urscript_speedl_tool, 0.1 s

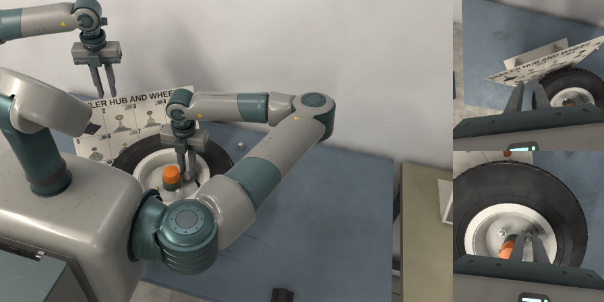R -113 926 808, 0 100 0, 97 0 -23, 18. L -364 763 986, 0 100 0, 100 0 6, 27. Base. Camera 1086, 0 72 69, 100 -1 0

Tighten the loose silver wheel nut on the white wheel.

speedl(in_tool([0.001, 0.016, 0.000, 0.00, 0.00, 2.11]), a=5) # right
rq_move(255) # right
speedl(in_tool([0.000, 0.000, 0.000, 0.00, 0.00, 0.00]), a=5) # left
rq_move(202) # left
set_base([0.000, 0.000, 0.00])
